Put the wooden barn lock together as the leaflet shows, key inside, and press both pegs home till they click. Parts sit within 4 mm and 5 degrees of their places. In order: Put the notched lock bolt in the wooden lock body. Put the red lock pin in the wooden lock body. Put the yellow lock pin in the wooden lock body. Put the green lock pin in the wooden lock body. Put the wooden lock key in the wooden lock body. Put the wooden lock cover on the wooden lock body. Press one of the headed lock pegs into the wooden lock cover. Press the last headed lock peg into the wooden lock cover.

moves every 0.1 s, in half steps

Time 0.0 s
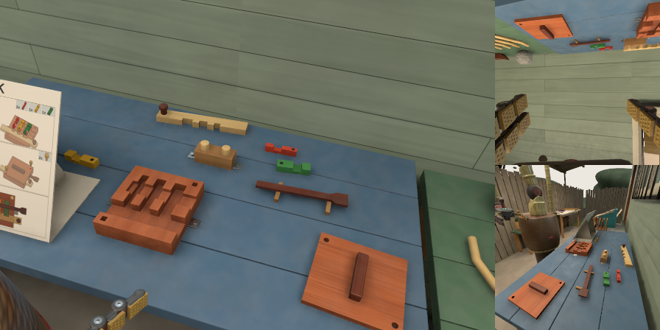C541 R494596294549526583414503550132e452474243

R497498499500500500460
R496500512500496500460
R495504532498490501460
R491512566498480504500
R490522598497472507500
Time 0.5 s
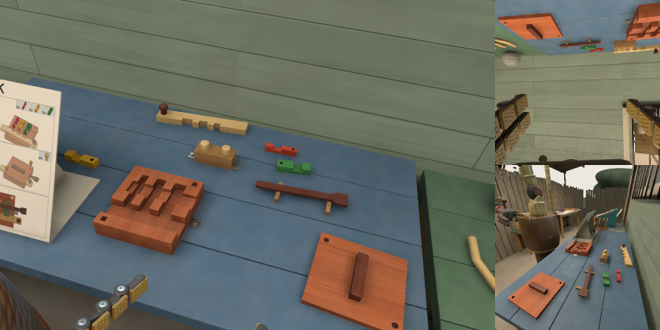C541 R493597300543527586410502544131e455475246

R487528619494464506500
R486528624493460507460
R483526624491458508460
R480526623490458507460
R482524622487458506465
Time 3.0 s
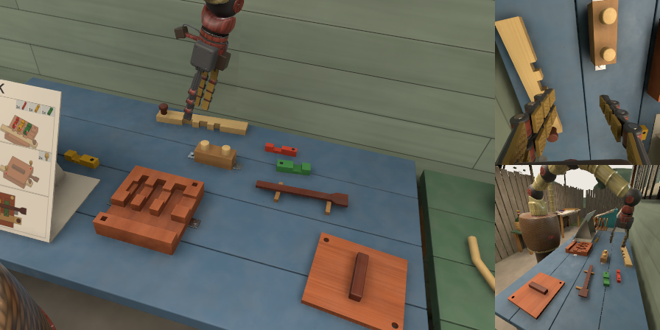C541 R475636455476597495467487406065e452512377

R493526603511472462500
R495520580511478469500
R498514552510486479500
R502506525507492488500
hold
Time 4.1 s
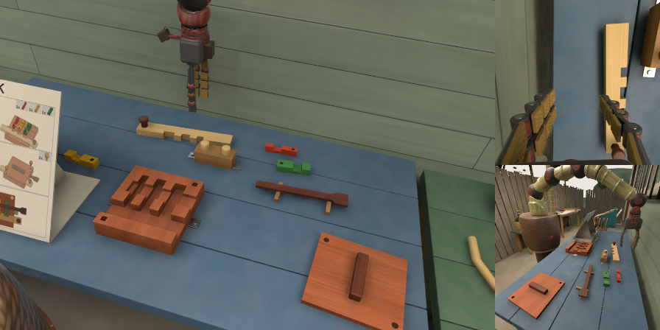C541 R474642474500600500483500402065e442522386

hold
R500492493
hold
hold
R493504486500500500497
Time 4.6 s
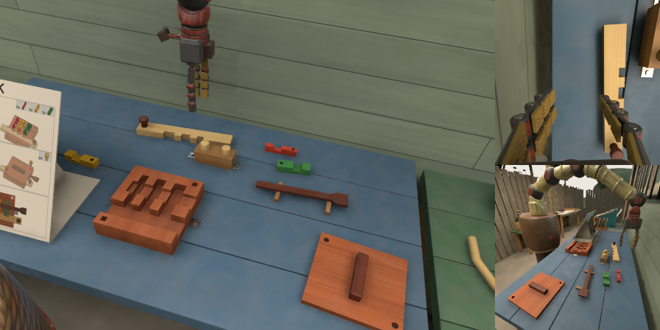C541 R474641473500600500483500402065e442521385

R483510470
R470522448500498500500
R462528434
R459536431500498500500
R464536442500498500500
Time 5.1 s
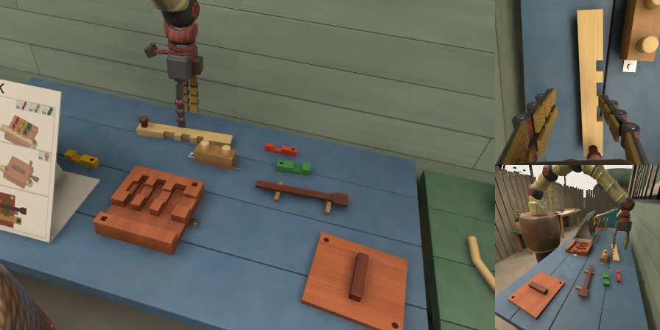C541 R467648461500600500484500401062e439512382

R479536464
R493530486
R501520497
R502508499
R501500497
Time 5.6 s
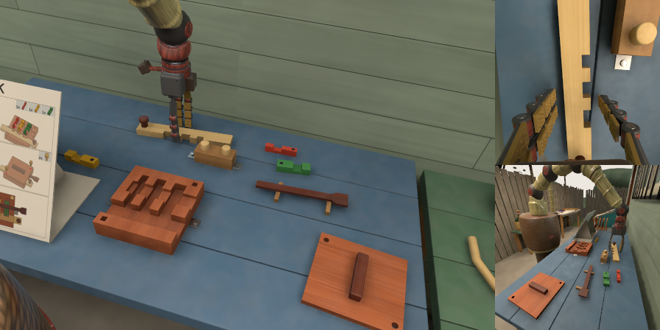C541 R464655457500600500484500401062e439514383

hold
hold
R501496497500500500463
hold
hold
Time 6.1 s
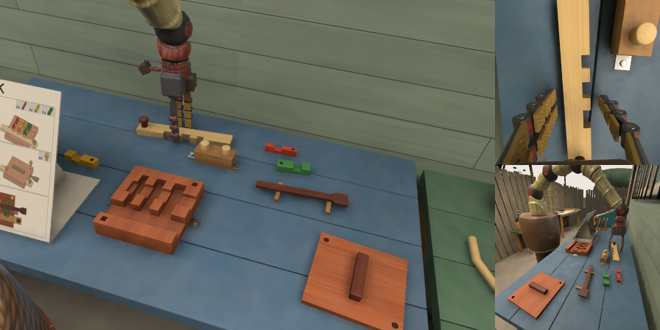C541 R464656457500600500484500401062e439514383

hold
hold
hold
hold
hold
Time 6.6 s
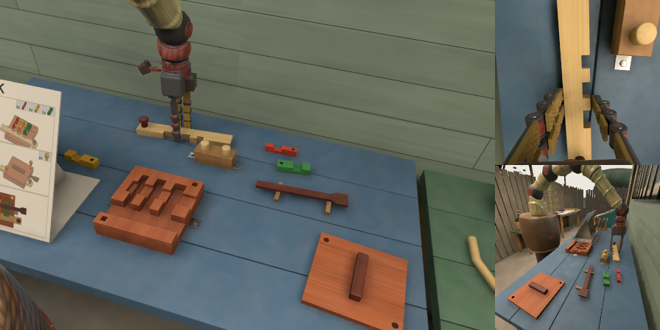C541 R464655457500600500484500401042e439514383

hold
hold
hold
hold
R498488497500496500500
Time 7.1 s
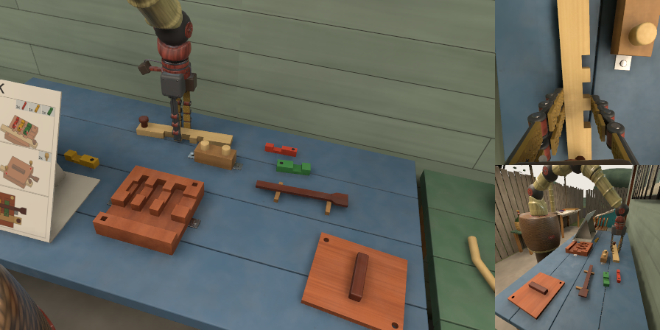C541 R464655457500600500484500401038e439514383

R498474497500490500500
R501454497502476499500
R501440497500458500500
R500434488500446500500
R499440472500440500500
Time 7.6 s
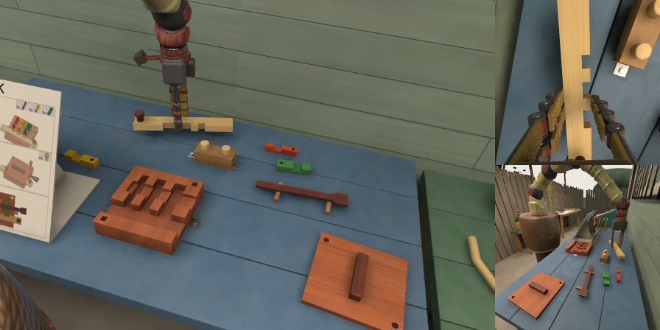C541 R464645456500600500512500401038e437506380

R498454456500440500500
R496466443498440501500
R494480437498440501500
R495486434498440501500
R497490433499440498500
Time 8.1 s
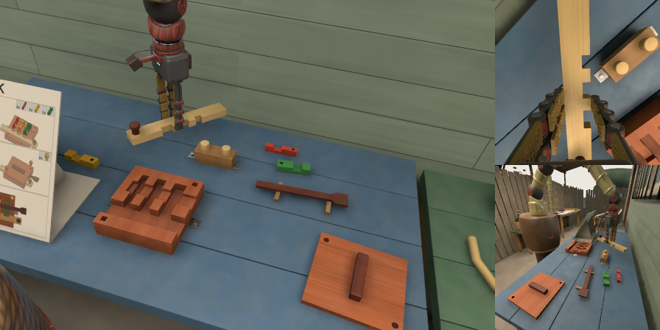C541 R463638443500600500561501421038e437494372

R497492433499440498500
R497494433498440501500
R494496432498440501500
R494496432500440500500
R495496431499438498500
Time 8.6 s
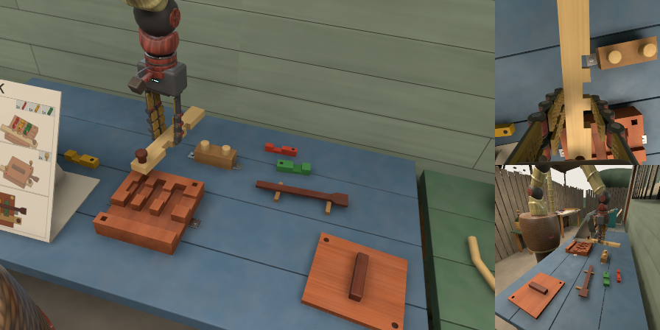C541 R462637426500600501593500464038e437486364

R497496433499440498500
R497498433497440499500
R495496434498440501500
R494496432500440500500
R495496431500440500500
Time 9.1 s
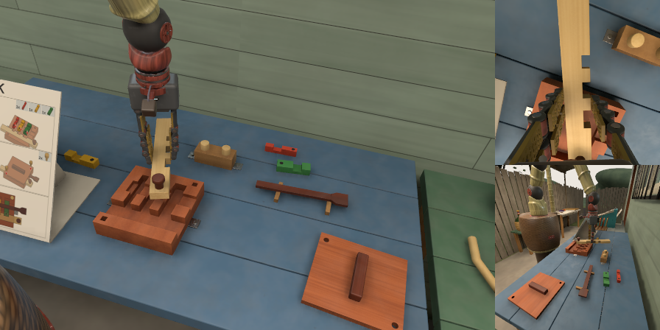C541 R461637411500600500599500512038e437479356

R495496431499440498500
R495496434497440499500
R495498434498440501500
R497498433498440501500
R497498433500440500500
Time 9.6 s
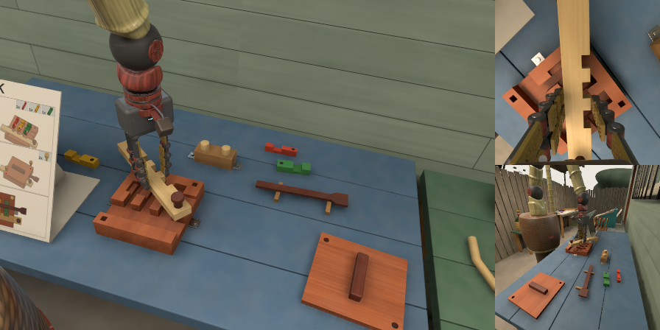C541 R459637392500600500575500566038e438475349

R494500432499438498500
R494502432500438500500
R496508443500444500500
R499520458500454500500
R499524477499468498500
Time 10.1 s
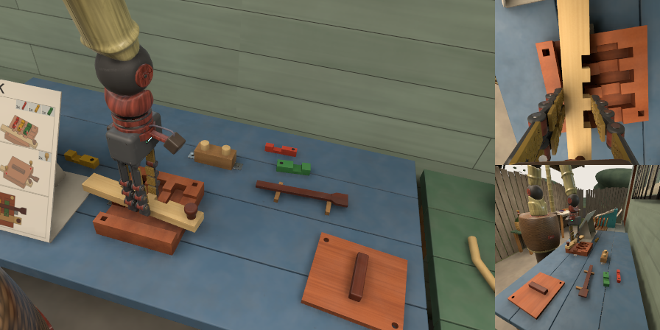C541 R458640377500600500534500594038e439473344

R499518491
R498508497500496500500
hold
hold
hold
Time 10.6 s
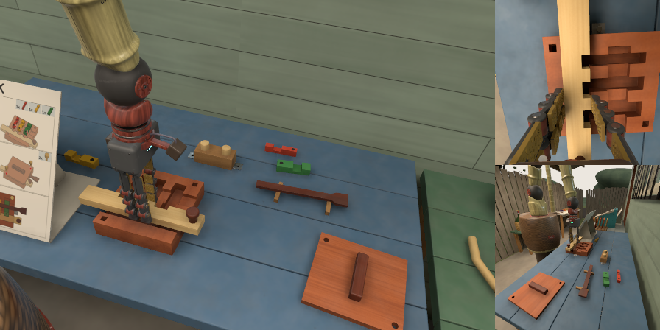C541 R458643376500600500527500596038e440475345

hold
R502498499
hold
R502500499
R502504499500498500500
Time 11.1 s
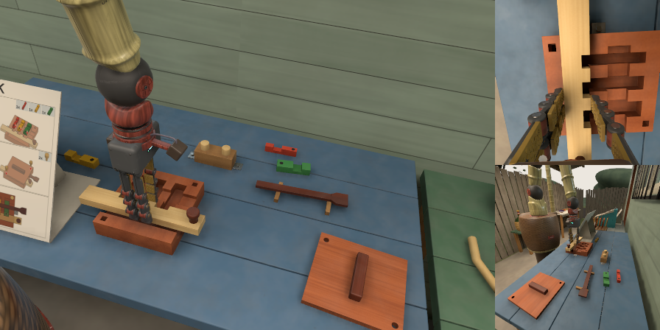C541 R458643377500600500527500596038e440475346

R501506497
R499506498
R499506498
R501508497
R501508497
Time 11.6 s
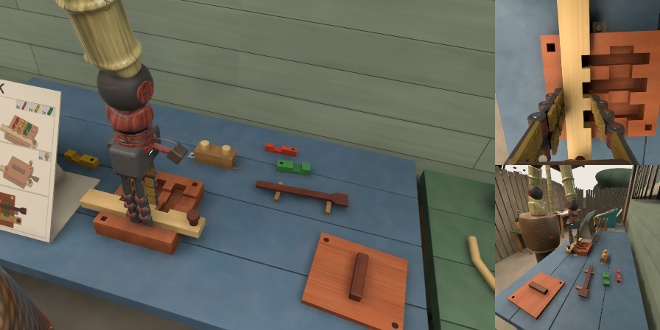C541 R458646377500600500527500596038e441477347

R501506497
hold
R499498498
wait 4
R502496499
hold
hold
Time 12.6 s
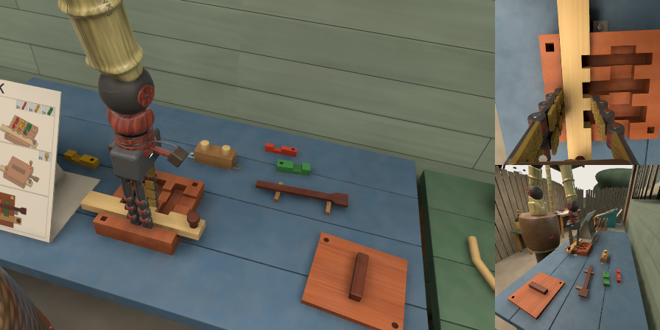C541 R458647377500600499527501596038e442478348

R500496500502500499513
hold
hold
Re512502514
R501498497
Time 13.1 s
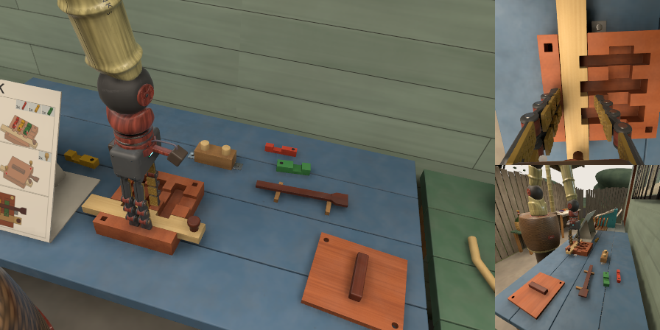C541 R458647377500600500527500596050e442478348

hold
hold
hold
R506480501500500500490
R515466509
R546468537
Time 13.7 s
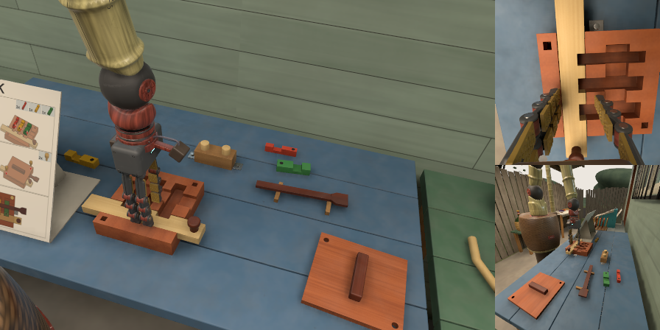C541 R460644378501600500527500596051e442476347

R576482560500498500500
R597492578
R600496580500498500500
R599496578
R595494576502498499500
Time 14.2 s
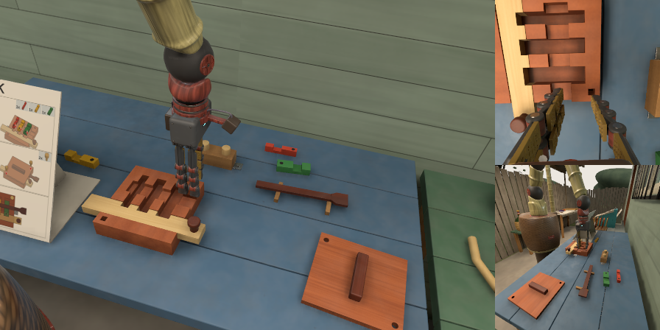C541 R482643397499600499525501597041e451483352

R595494576
R597496578
R597498578502498499500
R597498578
R597496578
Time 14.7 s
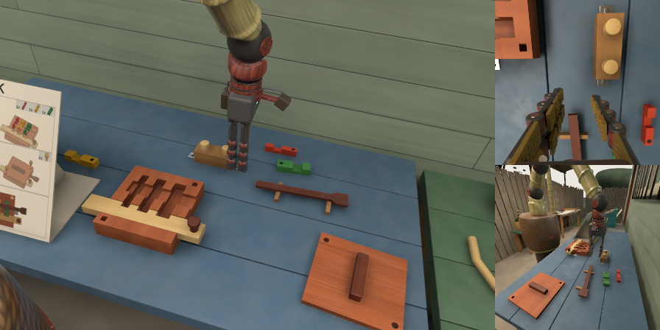C541 R505643416499600499524501597041e463498360

R597496578
R597496578503498498500
R594498577
R586502568501498497500
R574508559
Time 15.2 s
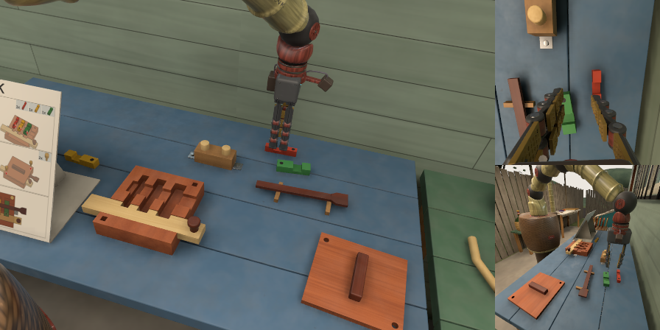C541 R531643439499600499522501597041e473522368

R550516539
R521524517
R503520501
hold
hold
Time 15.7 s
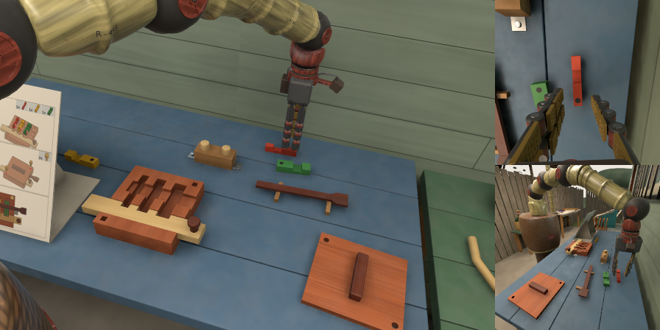C541 R538648445500600499522501598041e476536370

hold
hold
hold
hold
R497496495
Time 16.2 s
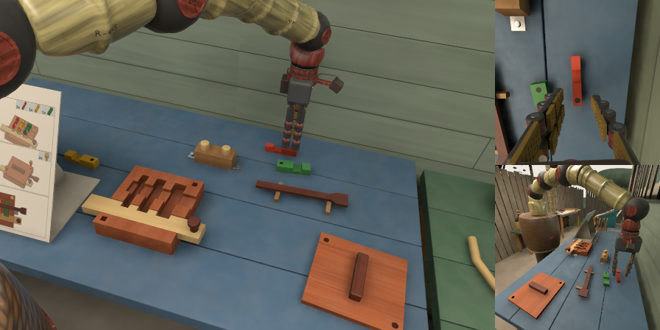C541 R538648445500600499522501598041e476536370

hold
R497496495
hold
hold
R495514496501498502491
R492530498
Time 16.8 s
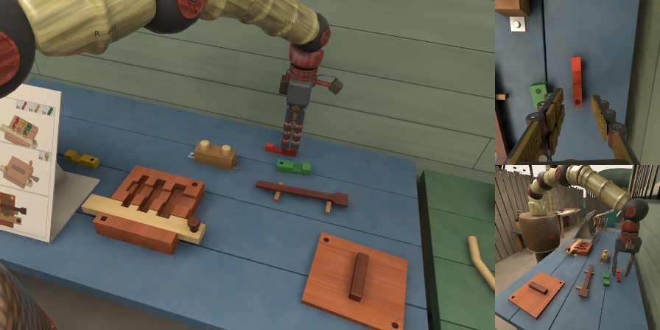C541 R538649445500600500522500598041e476537370

R493534497
R496520498
R497508495
hold
hold
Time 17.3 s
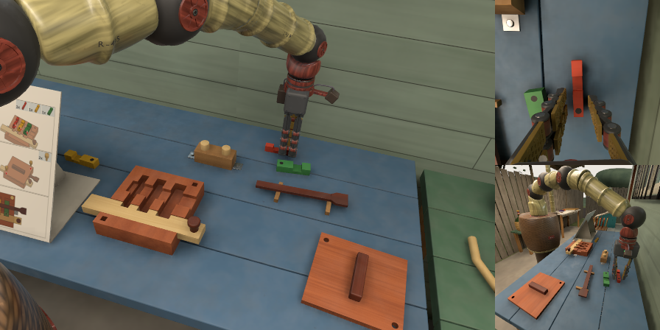C541 R537655445499600500521500598032e476541370

hold
hold
hold
R498496497502500499468
hold
hold
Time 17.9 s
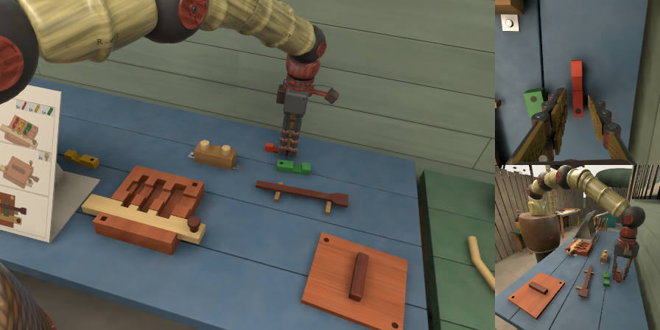C541 R537655445500600500521500598031e476540370

hold
hold
hold
hold
hold
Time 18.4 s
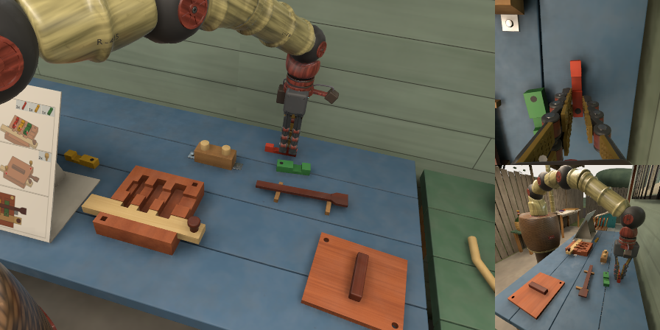C541 R537655445500600500521500598014e476540370

hold
hold
R499484496500502500500
R499462496500508500500
R489434490500520500500
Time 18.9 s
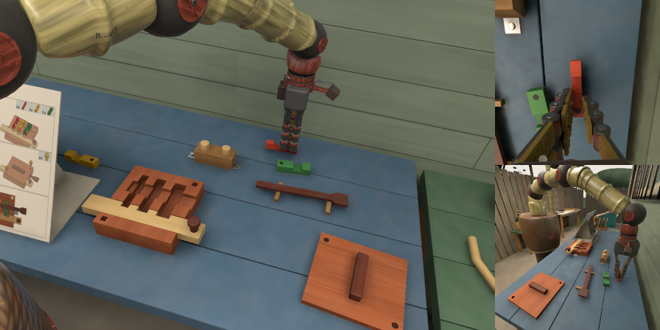C541 R537651445500600500525500597014e476538370

R470412479500534500500
R445416464500544500500
R419442450498548501500
R400472439498548501500
R391490433499550503500
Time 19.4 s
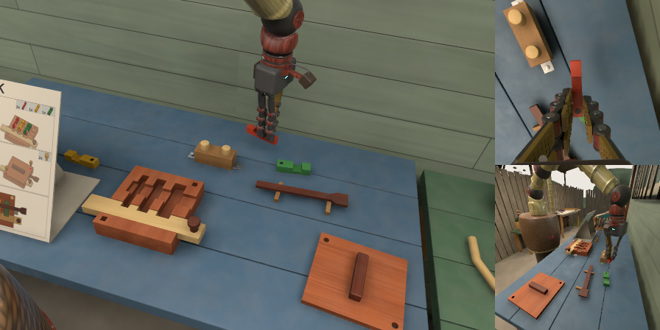C541 R519636434501600501561499580014e467508365

R387496430499552503500
R385498427499552503500
R385498427499552503500
R384498425499552503500
R385498427498552504500
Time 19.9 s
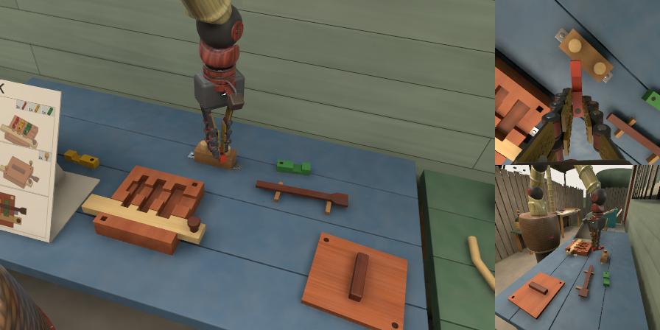C541 R492637417501600501588499548014e453488357

R383498428499552503500
R386498429499552503500
R385498427498552501500
R386498429499552503500
R383502428499552503500
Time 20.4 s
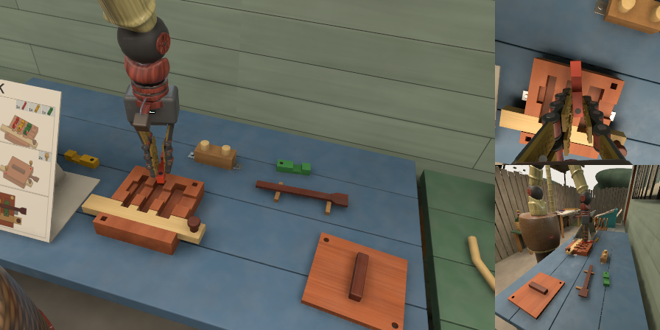C541 R462636399501600500600499503014e438476350

R395508435499548503500
R426518453499538503500
R459526474499526503500
R486524490
R498514497
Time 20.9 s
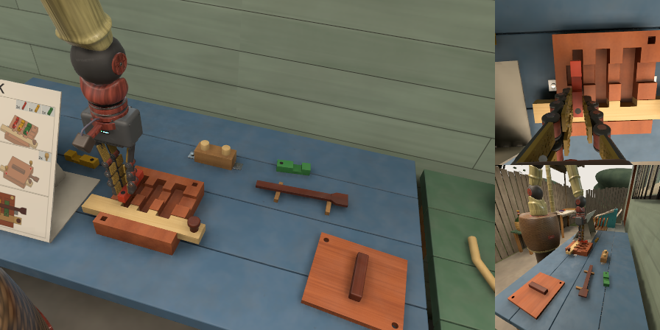C541 R446642388500600500597500474014e431476350

hold
hold
hold
hold
hold
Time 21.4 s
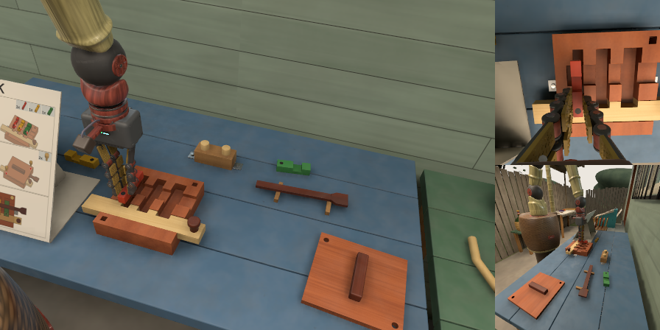C541 R446642388500600500597500474014e431476351

hold
R502498499
hold
R502496499
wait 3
R502500496500502500500
R502504496
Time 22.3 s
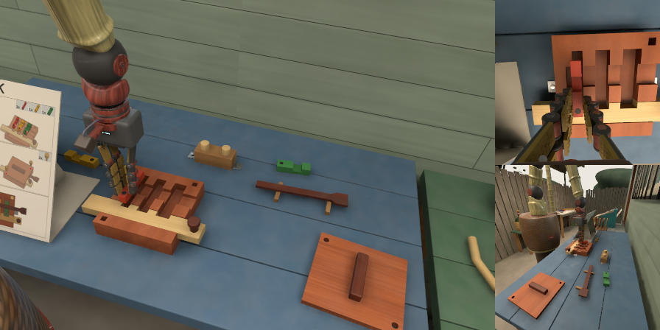C541 R446642389500600500596500474014e431476351

R502506496
R503506498
R502506496
R501506497
R499508496
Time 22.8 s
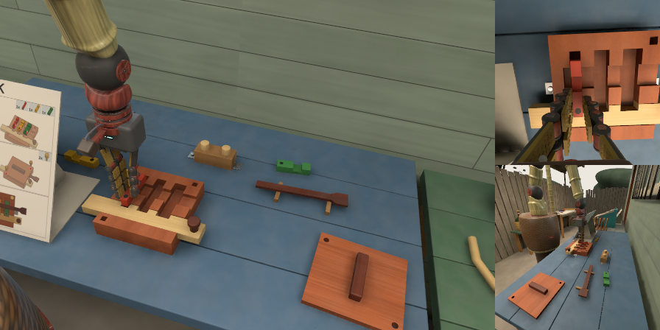C541 R447645389500600500596500473014e432478352

R501496497
hold
hold
hold
hold
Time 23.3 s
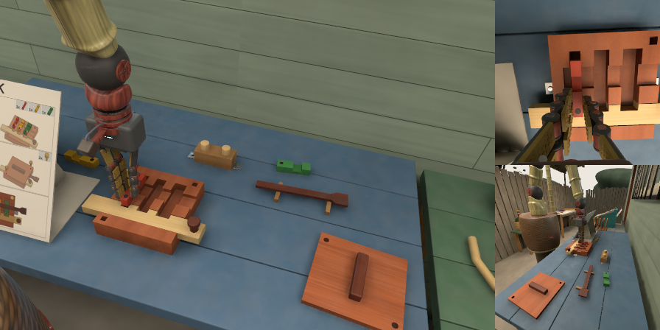C541 R447645389500600500596500473014e432478352

hold
hold
R498496497
hold
R498498497
R499502498
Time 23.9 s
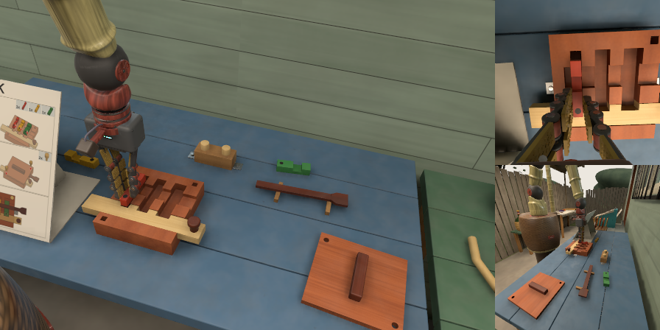C541 R446645389500600500596500473014e432478352

R499506498
R501508497
R501508497
R501506497
hold
